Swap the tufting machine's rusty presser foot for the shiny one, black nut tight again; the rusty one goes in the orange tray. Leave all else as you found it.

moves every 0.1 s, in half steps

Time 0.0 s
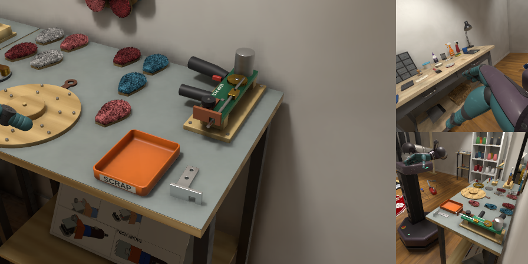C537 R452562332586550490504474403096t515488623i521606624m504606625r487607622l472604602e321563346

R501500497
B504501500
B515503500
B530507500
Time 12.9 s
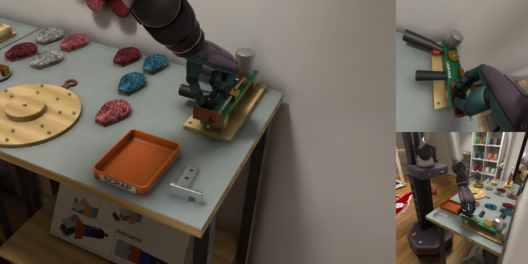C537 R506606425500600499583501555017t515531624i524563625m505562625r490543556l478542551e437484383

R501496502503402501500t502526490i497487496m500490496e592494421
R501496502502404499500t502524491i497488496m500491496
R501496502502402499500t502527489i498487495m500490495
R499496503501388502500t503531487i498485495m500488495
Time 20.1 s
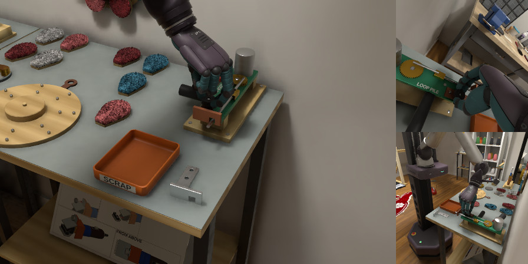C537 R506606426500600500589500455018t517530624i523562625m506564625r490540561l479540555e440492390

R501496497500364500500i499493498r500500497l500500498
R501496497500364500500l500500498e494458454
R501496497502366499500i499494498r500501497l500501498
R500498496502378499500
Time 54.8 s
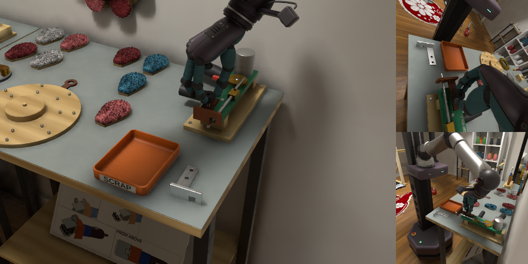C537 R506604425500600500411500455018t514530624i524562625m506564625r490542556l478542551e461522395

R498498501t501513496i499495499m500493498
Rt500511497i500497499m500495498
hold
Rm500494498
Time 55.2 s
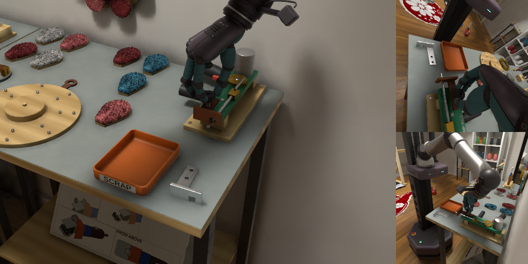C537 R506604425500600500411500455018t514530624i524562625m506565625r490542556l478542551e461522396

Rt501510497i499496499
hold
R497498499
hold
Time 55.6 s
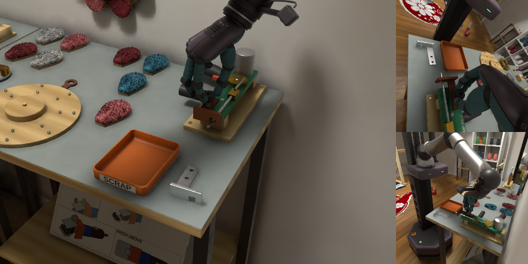C537 R506604425500600500411500455019t515530624i524563625m507565625r490542556l478542551e461522396

hold
R497488499501510502500
R493476500501522502500
R476470496500542500500t500511497m499493497
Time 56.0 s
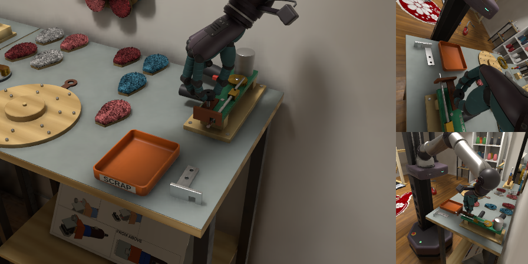C537 R506602426500600500409500459019t515530624i524563625m507565626r490542556l478542551e461521395

R458472493500560500500
R434484490500586500500
R420492489500608500500m500494498
R412502487500624500500t501512497i499495499
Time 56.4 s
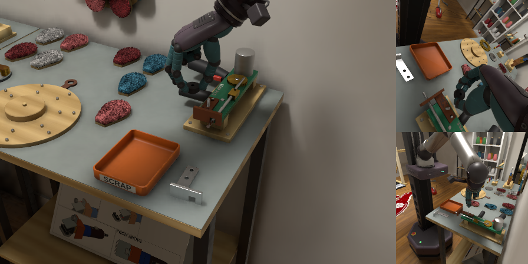C537 R497599425500600500400500503018t515530624i524563625m506565625r490542556l478542551e455507392

R414514488500630500500t501514496i499494499m500492497
R437544490500628500500t501516495i499493498
R462574493501620502500m500491496
R486586492500590500500
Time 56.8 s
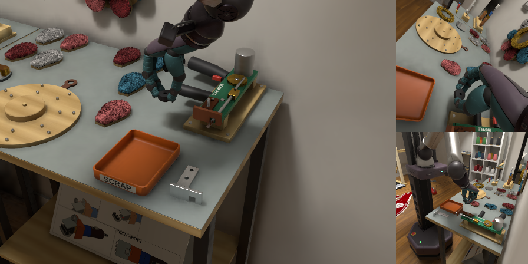C537 R485605423500600500428500570018t515531624i524562625m506565625r490542556l478542551e446494388

R496582493500556500500
R500564496
R499548498
R499534498t500510497i499497499m500494498
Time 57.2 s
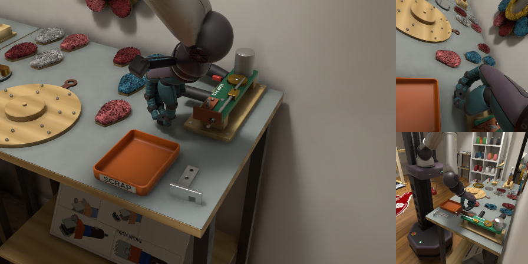C537 R485617423500600500448500585018t515531624i524562625m506564625r490542556l478542551e449497389

R499522498
R499514498
hold
hold
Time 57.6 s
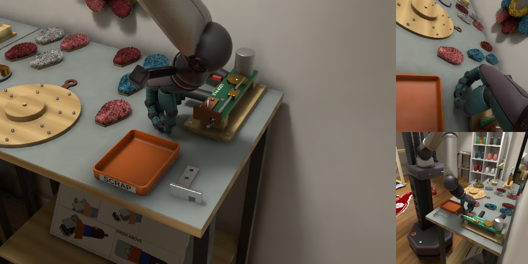C537 R485621423500600500448500585018t515530624i524562625m506565625r490542556l478542551e450499390

R499498498
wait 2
Rt500505499i500498500m500497499
R499496498t501500500i500499500m500499500
Rt500498500i500502500m500502500
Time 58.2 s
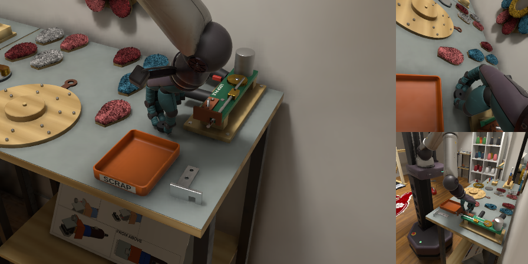C537 R485620423500600500447500585020t515529624i524563626m506565626r490542556l478542551e450499390

R499494498t500496500i500504500m500504500
R501486497t500494500i500509500m500507500r500499502l500499501
R501474497500502500500i500507500m500505500r501497503l501498505
R499456498500510500500m500502500r500499506l500499503
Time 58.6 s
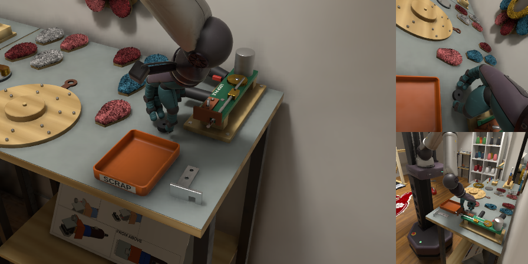C537 R485618423500600500448500585033t515523624i524571626m507572625r490540559l478540554e449498390

R499440498502524499500r500499504l501499505
R502416496506556498500l501499504
R511402491511586498500r500500502
R536412478518610498500r500500502l500499502
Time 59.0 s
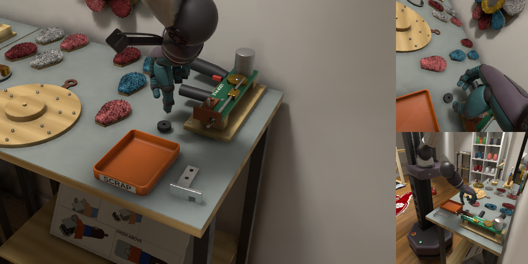C537 R486604423502600504480497598034t515523624i524571625m507571625r490540563l479539558e442487384

R565436464521618499500r500500502
R583468455517604501500r500500502l500500501
R584490457512582504500r500500502
R564508467507550503500
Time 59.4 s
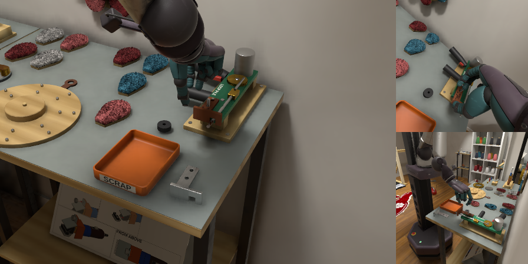C537 R499598417505599511537488592034t515523624i524571625m507571625r490540565l478539559e437480376

R544516479
R521514489
hold
hold
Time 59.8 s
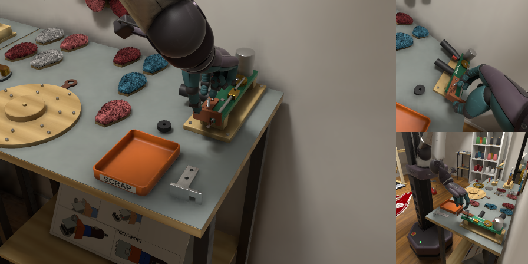C537 R503601415505599512542487590034t515523624i524571625m507571625r490540566l478539559e440482377

hold
R499508498t500504500i500495500m500495500
R501518497
R501524497t500504500i500494500m500495500
R501524497t500504500i500494500m500494500
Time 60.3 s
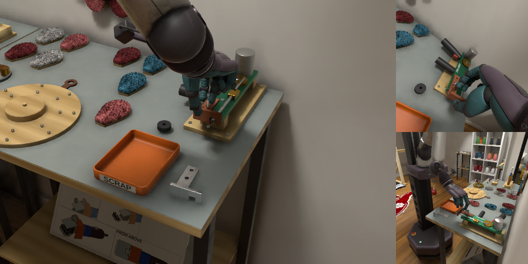C537 R503603415505599512542487590025t515526624i524566626m506566625r490540566l478539559e442483379

R499518498i500494500m500495500
R499514498t500504500i500494500m500494500
Rt500504500i500494500m500494500
Rt500504500m500495500
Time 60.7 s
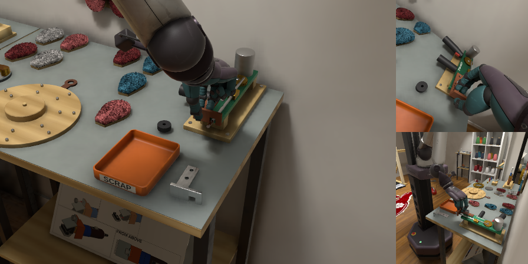C537 R503606415505599512542487590014t515531624i524559626m507559626r490540566l478539559e443485380

R501500497t500504500
Rt500504500
Rt500504500
Rt500503499i499498499m500498499
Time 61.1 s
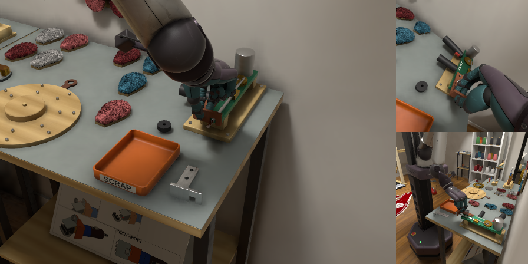C537 R503606415505599512542487590006t515535624i524557626m506556626r490540566l478539559e443485380

Rt501508497i499495498m499495498r500501498l501500498
Rt500501500i499500500m499500500r500500501l501500500
Rt500502500i500499500m500499500r500500501
Rt500509498i499496499m500496498r500500499l500500499
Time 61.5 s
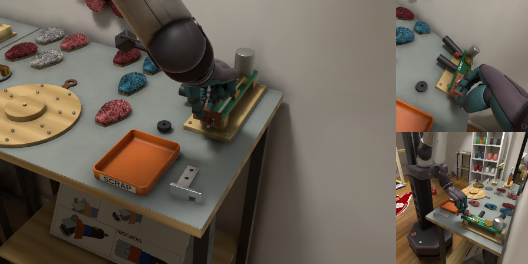C537 R503606415505599512542487590004t515536624i523556625m506556625r490540566l479539559e443485380

Rt501515494i499492497m500492496r500500497l500500497
Rt501512496i499494498m500494497
R499496498t502515494i498492497m499492496r500500497l501501497
R499494498t502516494r500500497
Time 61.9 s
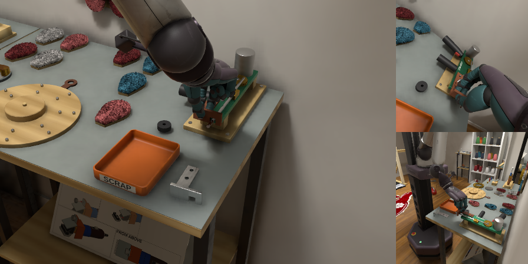C537 R503606415505599512542487590001t515538624i523555625m506555625r490540562l479539556e443485380

R499488498t502517494i498491497m499491496l501501498
R499484498r500500497l500500498
R499478498i499491496l500500498
R499474498t502517493r500501497l500500498
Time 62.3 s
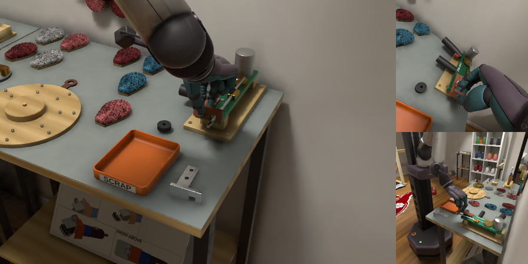C537 R503604415505599512542487590001t515539624i523555625m506555625r490540559l479540553e442484379

R494468494i498490496m500490495l500501498
R488462489
R468466475
R442478456r499501499l500501499
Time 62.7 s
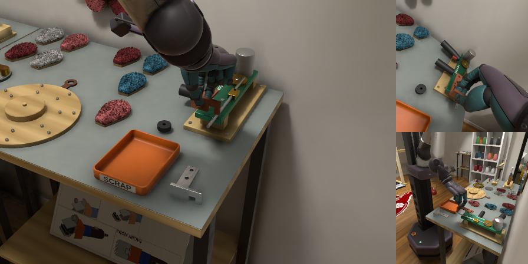C537 R501598413506599512542487590001t515539624i524555625m507555625r490541557l479541551e439480375

R415492440
R399500427
R391508422m499491495r500502499
R390520420
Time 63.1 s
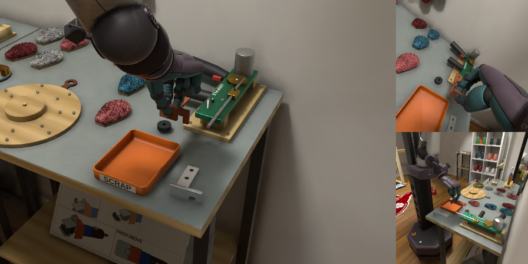C537 R486598402506599512542487590001t515539624i524554625m507555625r490542556l478542551e432473369

R404538431e495502510
R429554448e521528541
R455560467
R474556481
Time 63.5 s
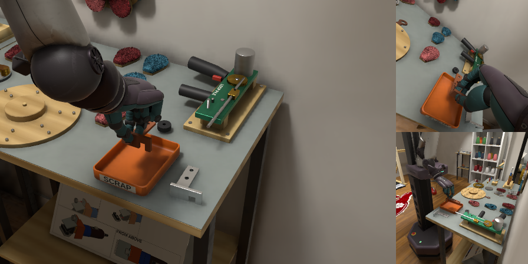C537 R473606392506599512542487590001t515539624i524554625m507555625r490543556l478542551e434476373

R485540488
hold
R497506495
hold
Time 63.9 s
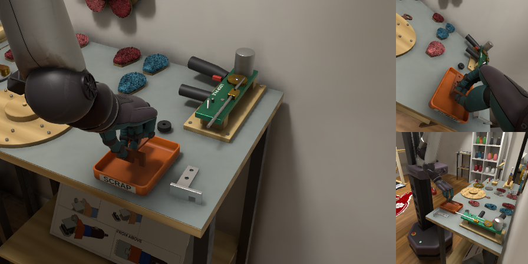C537 R471611391505599512542487590001t515539624i524554625m507555625r490543556l478542551e438481378

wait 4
R502498499
hold
hold
hold
R498508497502500499500
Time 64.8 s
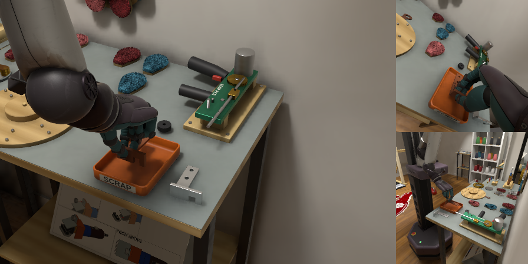C537 R471611391505599512542487590001t515539624i524554625m507555625r490543556l478542551e438481378

R498518497503500498500
R497528495506502498500
R497528495506502498500
R495524496506502498500
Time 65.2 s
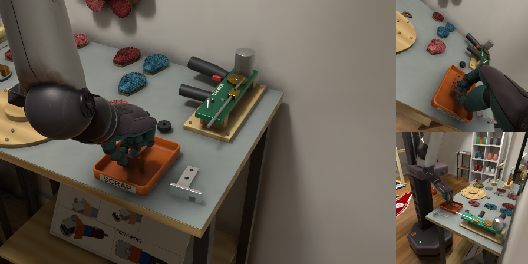C537 R471615391506599514543484589001t515539624i524554625m507555625r490543556l478542551e442486381

R497520495505500497500
R498516497
R498512497503500498500
hold
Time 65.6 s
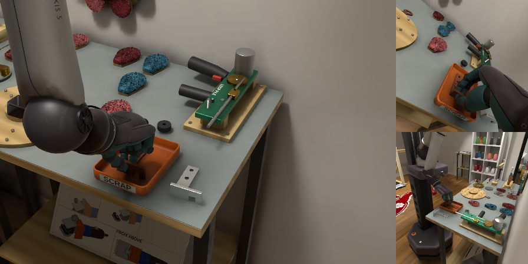C537 R470618391508598516542482589001t515539624i524554625m507555625r490543556l478542551e446490384

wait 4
Rt500508497i499495498m499495498
R499498498t500499500i500499500m500499500
Rt500498500i500502500m500502500
R499496498t500497500i500504500m500504500
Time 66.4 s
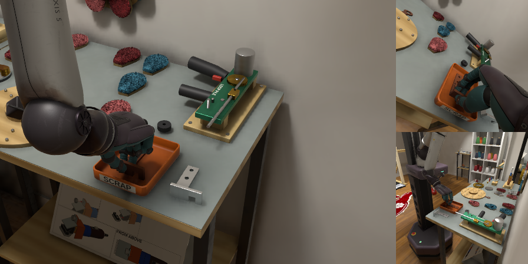C537 R470618391508598517543482589004t515536624i524555626m507555626r490543556l478542551e446491384

R499488498t500490500i500512500m500512500r500499502l500499501
R502476499t500484500i500516500m500515500r500496503l501497503
R506460494t500489501i500512500r500499505l500499504
R514452489498498501500r500499504l500499503
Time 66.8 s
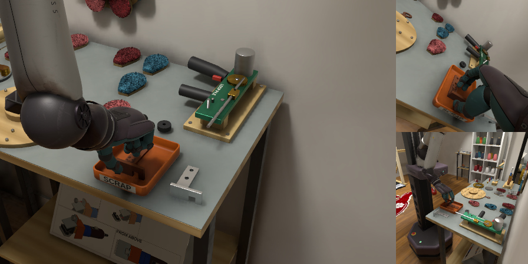C537 R471615391508598517543482589032t515523624i524570625m507570625r490540559l478540553e444487382

R541458474498496501500t500499500i500501500r500501505l500499506
R571472460495494503500r500499505
R595486445492492503500l501500504e537502469
R602494440492490503500r500500502e547514477
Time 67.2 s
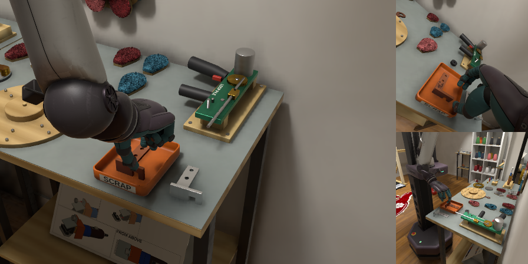C537 R480609385506599515540484590034t515522624i524571625m507572625r490540565l478539559e445482374

R591504445494492502500r500500501
R572512457497494502500
R544522472
R521526484
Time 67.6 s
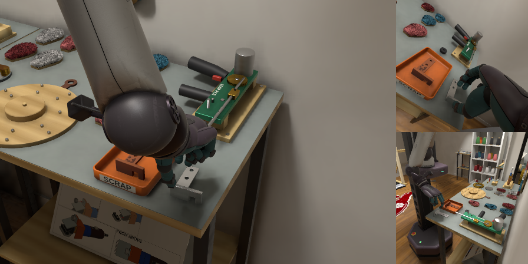C537 R494611378504599512536487592034t515522624i524571625m507572625r490540566l479539560e454487373

R506522494
hold
hold
hold
hold
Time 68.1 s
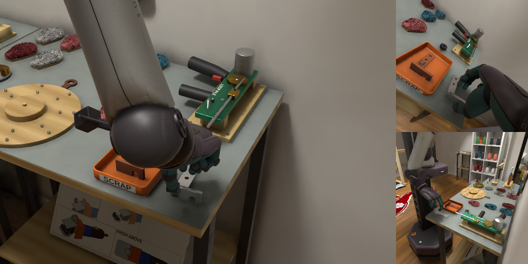C537 R495614377504599512536487592034t515522624i524571625m507572625r490540566l479539560e456489373

hold
R497508499t500504500i500495500m500495500
R496516500
R496522500t500504500i500495500m500495500
R497522499t500503500i500495500m500495500
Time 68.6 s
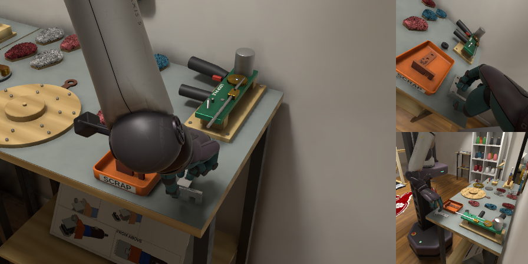C537 R494616377504599512536487592025t515526624i524566625m507566625r490540566l479539560e458491374

R499518498t500503500i500495500m500495500
R499514498t500503500i500495500m500495500
R499508498t500504500i500495500m500495500
Rt500504500i500495500m500495500
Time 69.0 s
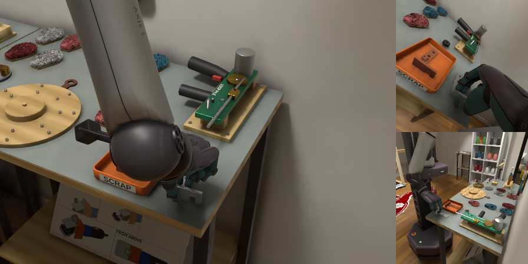C537 R494619377504599512536487592014t516530624i524560626m507560625r490540566l479539560e460493375

Rt500504500i500496500m500496500
Rt499504500
Rt499504500
Rt500504500
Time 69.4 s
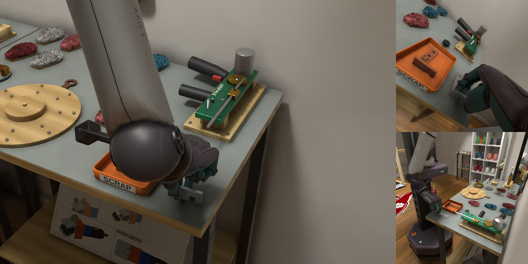C537 R494619377504599512536487592007t515535624i524557626m507557626r490540566l479539560e460494375

Rt501504499i499496499m499497499l500500499
Rt501510496i499493497m499493497r500500497l500500497
Rt500501500i500500499m500499500r500500501l500499500
Rt500499500i500501500r500500501l500500501
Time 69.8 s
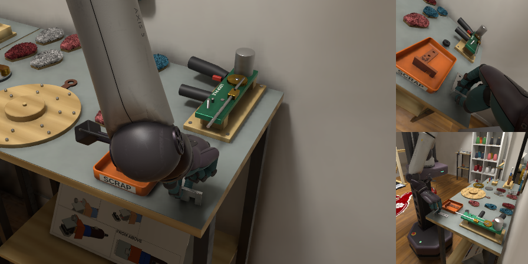C537 R494619377504599512536487592004t515537624i524556625m506555625r490540565l479539559e460494375

Rt500505499i499498500m500498499r500500501l500500501
Rt501511496i499494498m500495497r500500497l501501498
R500498500t502517494i498491497m499492496
R500494500t502518493i498491497m499492496r500500497l501501497
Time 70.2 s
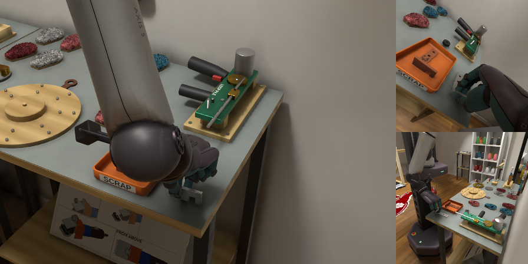C537 R494619377504599512536487592001t515538623i523554625m506555625r490540563l479540557e460494375

R500488500m499492496r500500497
R499478498r500500497l500500498
R499468498r500500497l500500498
R499454498r500500497l500500498
